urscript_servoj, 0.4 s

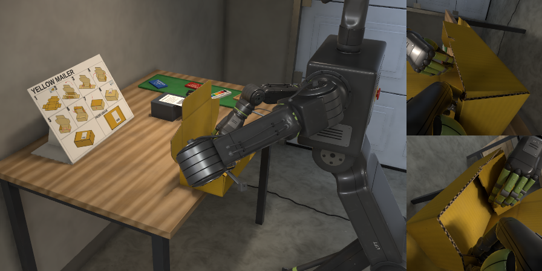R joints 24 40 -48 118 43 -62 -44, 411 -101 845, 46 -12 -88, 3 99 -12, 0, tips 15 37 124, 21 50 126, 3 46 123, -11 44 119, -28 49 109. L joints 71 52 -118 122 -9 -30 25, 401 105 842, 66 0 -75, 0 100 1, 61, tips 15 -21 123, 20 -98 127, 4 -97 125, -13 -96 122, -27 -94 107. Torso joints 463. Base. Camera -104 1194 1655, 36 -80 -48, -91 -42 1
servoj([0.4164, 0.6961, -0.8356, 2.0675, 0.7536, -1.0804, -0.7619]) # right
rq_move(255) # right
set_thumb([0.015, 0.037, 0.124]) # right
set_index([0.021, 0.050, 0.126]) # right
set_middle([0.003, 0.046, 0.123]) # right
set_ring([-0.011, 0.044, 0.119]) # right
set_little([-0.028, 0.049, 0.109]) # right
servoj([1.2425, 0.9096, -2.0633, 2.1372, -0.1602, -0.5242, 0.4376]) # left
rq_move(93) # left
set_thumb([0.015, -0.021, 0.123]) # left
set_index([0.020, -0.098, 0.127]) # left
set_middle([0.004, -0.097, 0.125]) # left
set_ring([-0.013, -0.096, 0.122]) # left
set_little([-0.027, -0.094, 0.107]) # left
set_torso([0.463])
set_base([0.000, 0.000, 0.0000])

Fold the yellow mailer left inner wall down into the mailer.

servoj([0.4133, 0.6935, -0.8416, 2.0530, 0.7611, -1.0761, -0.7688]) # right
set_thumb([0.020, 0.073, 0.106]) # right
set_index([0.018, 0.028, 0.115]) # right
set_middle([0.005, 0.040, 0.120]) # right
set_ring([-0.011, 0.043, 0.119]) # right
servoj([1.2772, 0.8524, -2.1068, 2.1175, -0.1106, -0.5958, 0.3959]) # left
rq_move(104) # left
set_thumb([0.015, -0.025, 0.124]) # left
set_index([0.021, -0.097, 0.127]) # left
set_middle([0.004, -0.094, 0.125]) # left
set_ring([-0.013, -0.095, 0.122]) # left
set_little([-0.027, -0.097, 0.106]) # left
set_base([0.000, 0.000, -0.0003])
